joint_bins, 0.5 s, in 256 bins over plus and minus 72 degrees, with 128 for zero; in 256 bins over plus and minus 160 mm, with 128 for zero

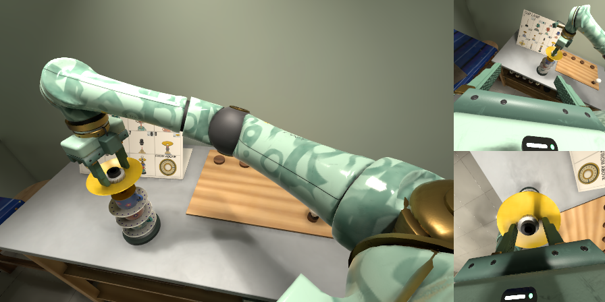R joints 85 9 -63 68 122 -139 -104, 561 -57 252, -1 0 -100, 50 -87 -1, 52. L joints 20 80 32 139 -105 85 -5, 386 278 469, 70 -48 -53, -56 -83 1, 110. Torso joints 332. Base. Head -39 40. Camera 134 -53 598, 59 -48 -64, -63 -78 0

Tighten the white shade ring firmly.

128 128 127 128 128 129 130 69 128 128 128 128 128 128 128 255 128 128 128 128 128 128
